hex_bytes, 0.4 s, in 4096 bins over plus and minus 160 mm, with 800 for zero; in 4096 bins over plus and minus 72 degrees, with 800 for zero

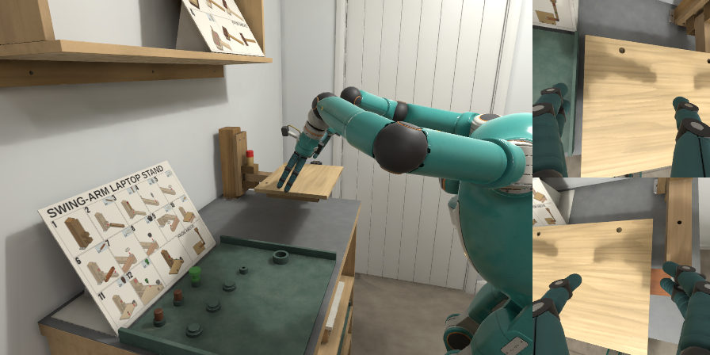R 156 278 1207, -57 82 -6, 21 21 95, 101, tips 0 -59 146, 12 59 147, -12 58 146. L 68 286 987, -36 86 37, 38 -23 90, 126, tips 0 76 146, 12 -74 147, -12 -74 147. Base. Camera 510, -1 29 96, 100 3 0

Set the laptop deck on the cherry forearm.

7E38C775E9988D85A96BF8008698028007427FD80073D7FD8999C776284A6EC891000800800800800800800800800800800800800
